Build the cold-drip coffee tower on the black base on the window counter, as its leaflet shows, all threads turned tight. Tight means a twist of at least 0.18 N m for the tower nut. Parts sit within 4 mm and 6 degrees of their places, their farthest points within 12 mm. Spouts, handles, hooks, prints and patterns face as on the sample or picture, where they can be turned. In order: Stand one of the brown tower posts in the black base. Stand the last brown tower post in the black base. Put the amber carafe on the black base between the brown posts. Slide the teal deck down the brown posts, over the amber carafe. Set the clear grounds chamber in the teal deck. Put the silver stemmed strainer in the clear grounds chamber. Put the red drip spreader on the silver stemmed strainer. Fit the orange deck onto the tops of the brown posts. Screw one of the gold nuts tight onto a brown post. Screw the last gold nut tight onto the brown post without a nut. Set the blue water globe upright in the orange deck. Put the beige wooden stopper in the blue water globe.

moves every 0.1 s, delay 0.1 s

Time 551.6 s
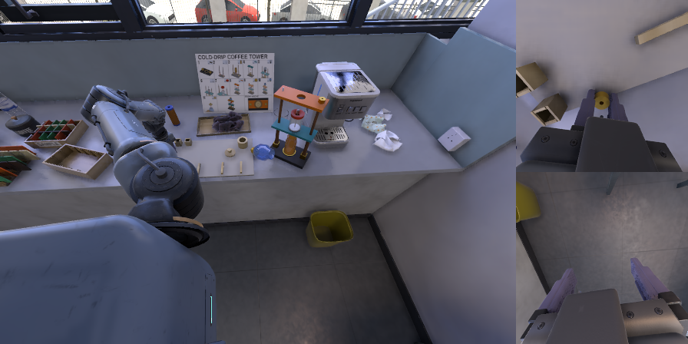C556 R600693187500600500516500401094e510646175 L378682413500600500448500414025e400568353 E581555

hold
hold
L505487500500497500500
L512474501500494500500
L522468503500489500500
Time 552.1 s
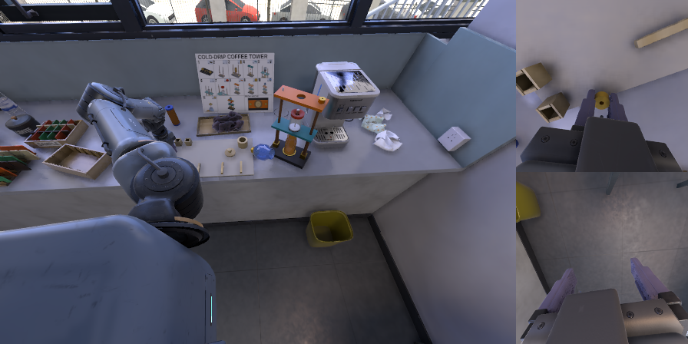C556 R600693187500600500516500401094e510646175 L380676413499600500452500412025e399563352 E581555

L532468503500485499500
L537471503500483499500
L537474504499482500500
L537475504499482500500
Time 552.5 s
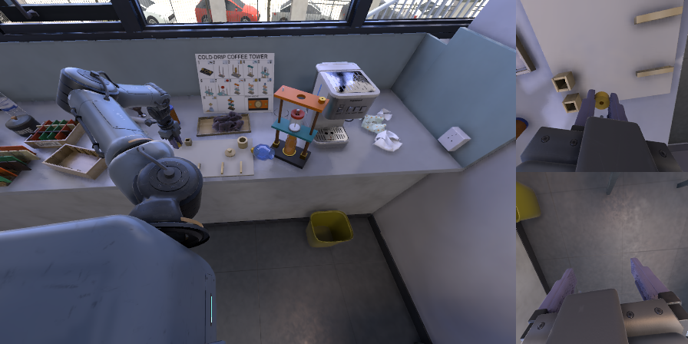C556 R600693187500600500516500401094e510646175 L396663414500600500476500403025e398554350 E581555

L538476504500482500500
L537476503500482500500
L537476503500482499500
L537476504500482499500
